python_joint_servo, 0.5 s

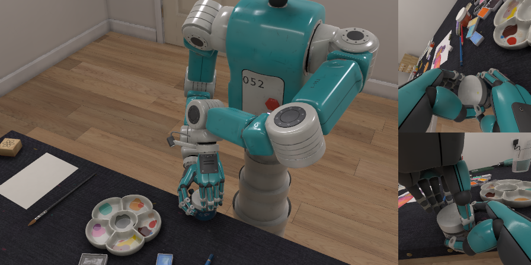R joints -21 18 -20 123 9 -20 69, 281 -34 20, 37 83 -42, 92 -39 3, 42, tips 10 6 82, 16 58 83, 5 58 83, -7 28 37, -14 27 34. L joints 86 -1 -108 108 -127 107 -35, 280 -33 44, 0 0 -100, -84 -55 0, 44, tips 11 -6 82, 14 -61 84, 1 -60 82, -8 -57 80, -18 -58 72. Torso joints 294. Camera 805 246 661, -69 -38 -61, -48 88 -1
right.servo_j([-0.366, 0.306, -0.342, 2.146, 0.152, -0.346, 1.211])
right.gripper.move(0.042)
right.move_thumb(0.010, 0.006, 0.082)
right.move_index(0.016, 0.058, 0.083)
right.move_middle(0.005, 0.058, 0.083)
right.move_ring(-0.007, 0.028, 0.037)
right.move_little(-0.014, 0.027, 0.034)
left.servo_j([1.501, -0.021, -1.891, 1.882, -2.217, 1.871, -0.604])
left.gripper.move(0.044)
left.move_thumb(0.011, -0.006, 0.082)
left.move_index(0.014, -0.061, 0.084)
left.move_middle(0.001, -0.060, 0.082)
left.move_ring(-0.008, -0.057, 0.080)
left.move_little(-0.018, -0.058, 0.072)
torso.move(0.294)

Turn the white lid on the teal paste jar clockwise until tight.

right.servo_j([-0.367, 0.307, -0.339, 2.151, 0.152, -0.347, 1.212])
right.gripper.move(0.027)
right.move_thumb(0.013, 0.042, 0.069)
right.move_index(0.015, 0.037, 0.080)
right.move_middle(0.004, 0.039, 0.078)
right.move_little(-0.014, 0.026, 0.034)
left.servo_j([1.645, 0.153, -2.071, 2.129, -2.512, 1.445, -1.067])
left.gripper.move(0.025)
left.move_thumb(0.015, -0.046, 0.065)
left.move_index(0.013, -0.039, 0.081)
left.move_middle(0.003, -0.044, 0.080)
left.move_ring(-0.008, -0.050, 0.079)
left.move_little(-0.018, -0.057, 0.072)
